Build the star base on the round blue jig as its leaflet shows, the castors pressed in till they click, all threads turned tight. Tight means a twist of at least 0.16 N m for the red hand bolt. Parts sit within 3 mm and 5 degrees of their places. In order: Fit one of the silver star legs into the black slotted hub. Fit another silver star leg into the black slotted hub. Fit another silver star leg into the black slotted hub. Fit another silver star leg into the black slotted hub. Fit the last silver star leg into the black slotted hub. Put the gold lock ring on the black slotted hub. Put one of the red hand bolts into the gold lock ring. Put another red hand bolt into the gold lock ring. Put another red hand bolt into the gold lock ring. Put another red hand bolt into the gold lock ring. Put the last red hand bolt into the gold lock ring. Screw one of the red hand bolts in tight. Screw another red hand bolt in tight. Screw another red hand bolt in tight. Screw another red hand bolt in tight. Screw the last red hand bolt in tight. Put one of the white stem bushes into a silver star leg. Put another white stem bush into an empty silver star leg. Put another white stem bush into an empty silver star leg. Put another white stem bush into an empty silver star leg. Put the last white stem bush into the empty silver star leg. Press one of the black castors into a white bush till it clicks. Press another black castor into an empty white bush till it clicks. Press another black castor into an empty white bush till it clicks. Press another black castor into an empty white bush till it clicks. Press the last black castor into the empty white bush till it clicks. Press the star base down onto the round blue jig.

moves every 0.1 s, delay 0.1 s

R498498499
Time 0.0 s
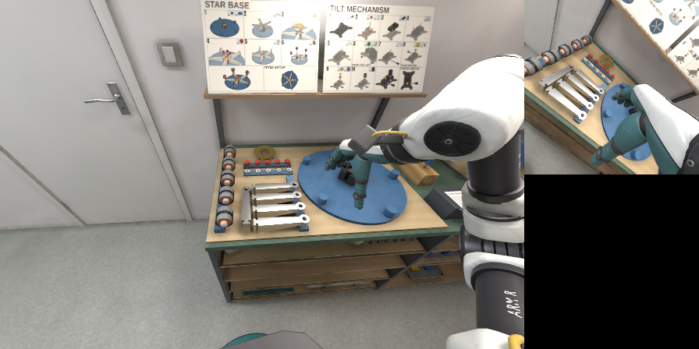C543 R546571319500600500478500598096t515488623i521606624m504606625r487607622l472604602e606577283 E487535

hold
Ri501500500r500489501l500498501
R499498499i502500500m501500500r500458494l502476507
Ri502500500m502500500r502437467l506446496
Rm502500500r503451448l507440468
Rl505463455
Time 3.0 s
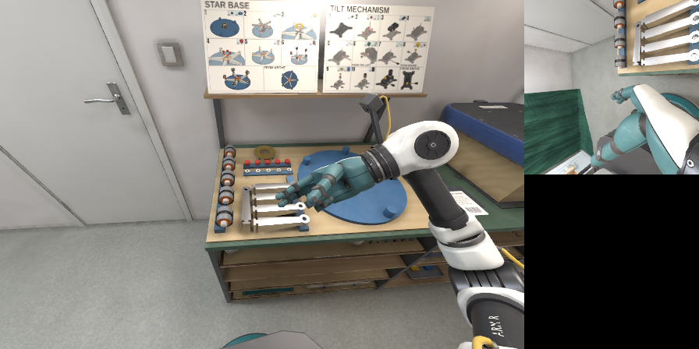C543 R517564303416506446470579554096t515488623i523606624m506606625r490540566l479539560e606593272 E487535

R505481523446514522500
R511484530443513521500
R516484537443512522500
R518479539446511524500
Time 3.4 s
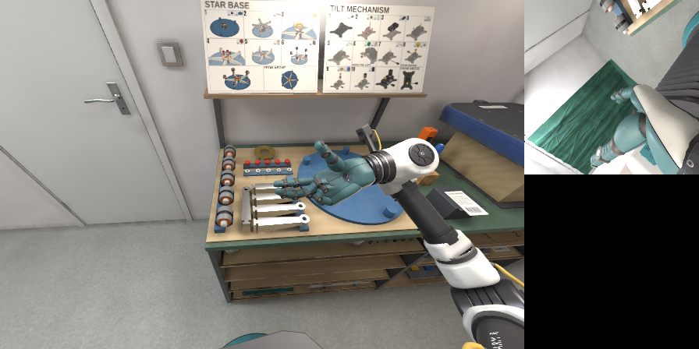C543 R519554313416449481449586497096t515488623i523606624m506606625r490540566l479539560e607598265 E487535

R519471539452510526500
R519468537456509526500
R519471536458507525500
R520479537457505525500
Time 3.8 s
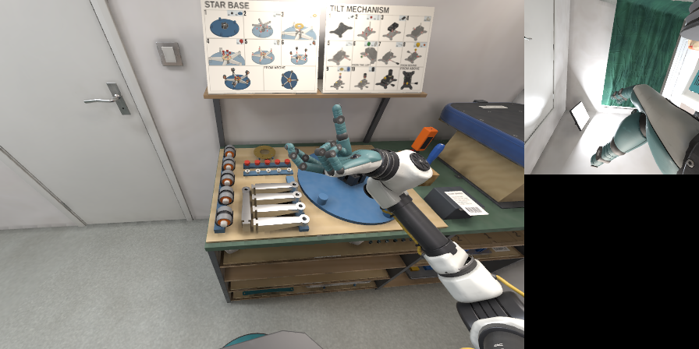C543 R528543332440429537421545457096t515488623i523606624m506606625r490540566l479539560e608600260 E487535

R520488538457504525500
R519499537455503524500
R516509535454501524500
R512518532454500523500
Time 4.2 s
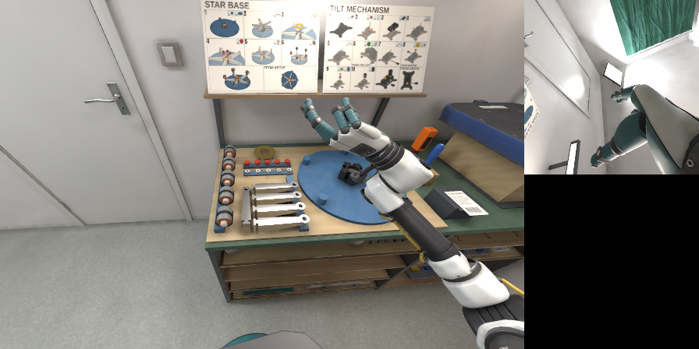C543 R538540349465450579413485453096t515488623i523606624m506606625r490540566l479539560e609598259 E487535

R508526529453499523500
R504534523453498521500
R500539517454498520500
R496543510454499519500
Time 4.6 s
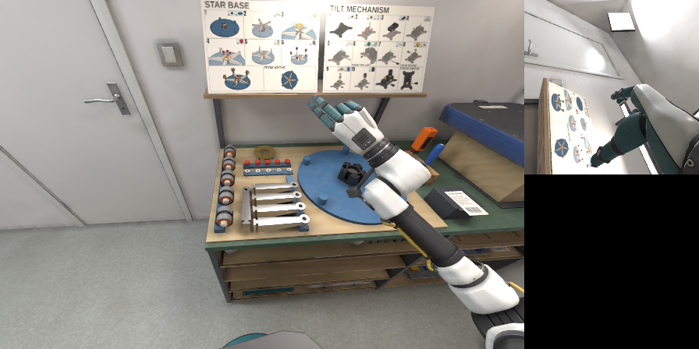C543 R544553362472501596427435479096t515488623i523606624m506606625r490540566l479539560e611597257 E487535

R494544504456500516500
R495543499459501512500
R499538497463503509500
R502534495466506506500
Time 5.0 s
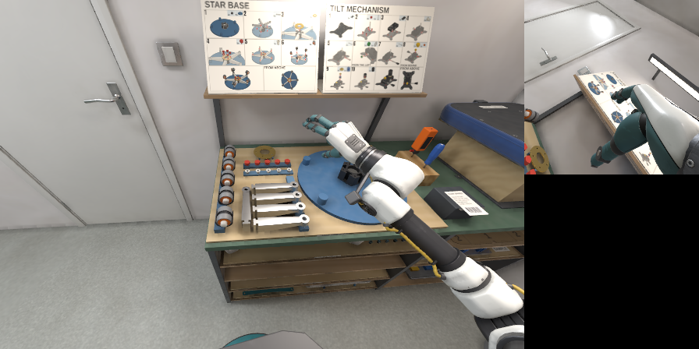C543 R542574364465550579445421526096t515488623i523606624m506606625r490540566l479539560e611597257 E487535

R505531493468508504500
R506528491471509503500
R507526489473509503500
R507524487474510502500
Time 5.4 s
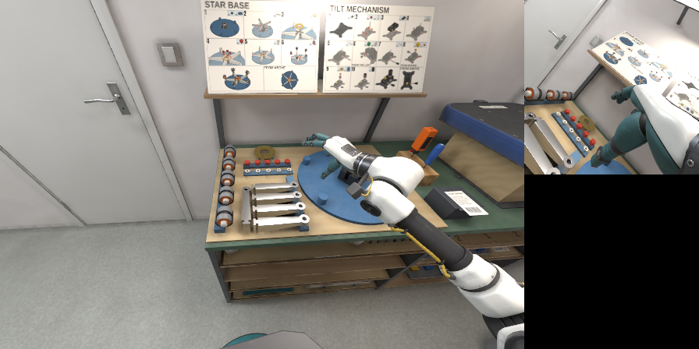C543 R544589361467578553456437564096t515488623i523606624m506606625r490540566l479539560e613594257 E487535

R508522486476510501500
R508519486479510501500
R508517486481510501500
R508515486482510500500
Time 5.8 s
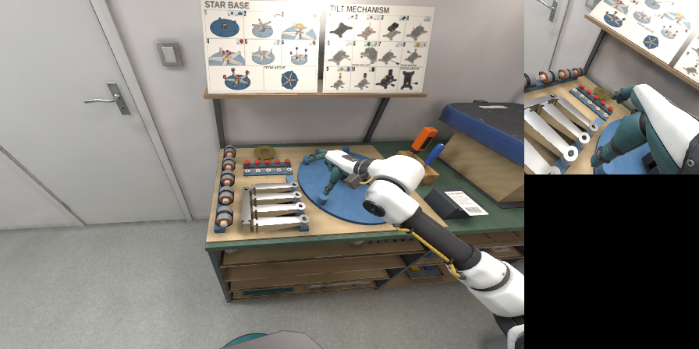C543 R548599354469591528468462587096t515488623i523606624m506606625r490540566l479539560e615590257 E487535

R507513487484509499500
R506511488486509499500
R506509489488508499500
R505507490490507499500
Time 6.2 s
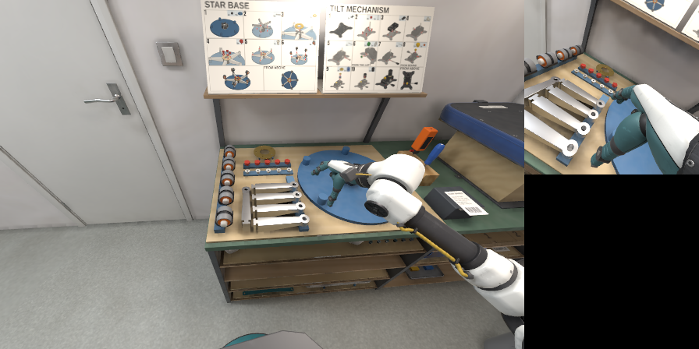C543 R552606349472595511481484597096t515488623i523606624m506606625r490540566l479539560e616588257 E487535

R505505491491506499500
R503504492493505499500
R502502494495504499500
R501501495496503499500
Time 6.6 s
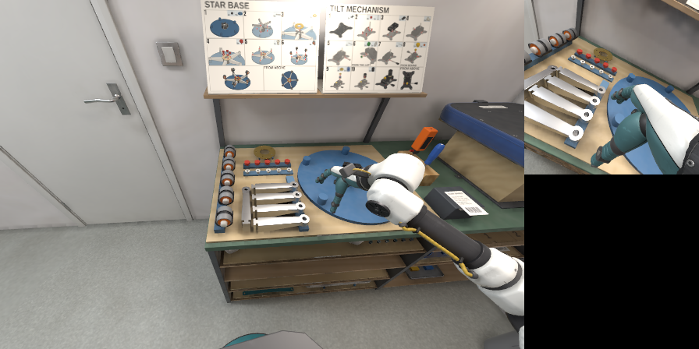C543 R554609345473596501490496599096t515488623i523606624m506606625r490540566l479539560e616586257 E487535

hold
hold
hold
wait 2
R497497500
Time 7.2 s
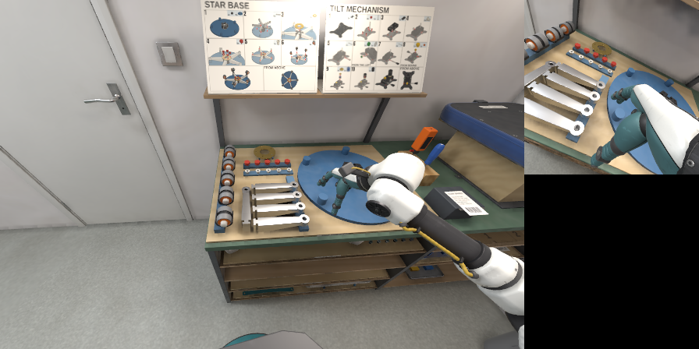C543 R555610343474597498493500600096t515488623i523606624m506606625r490540566l479539560e616586257 E487535

hold
hold
hold
R492503498t500510501i500486501m500489500
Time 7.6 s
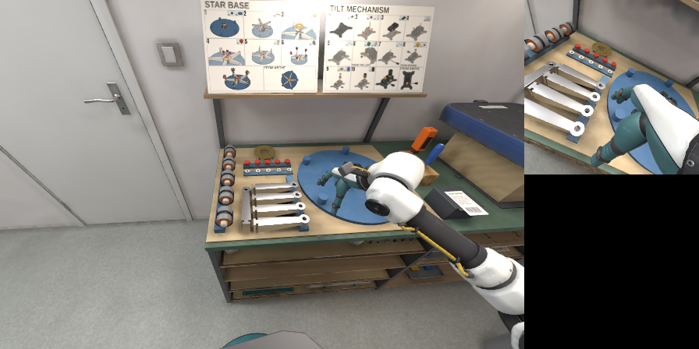C543 R554609343474597498493500600096t515488623i523606624m506606625r490540566l479539560e615588258 E487535

R484508498t500512501i500485501m500488500
R476511498500499500500t500514501i501488500m500488500
R472513498t500512500i501489500m500488500
R471514497t500512500i500488500m500488500
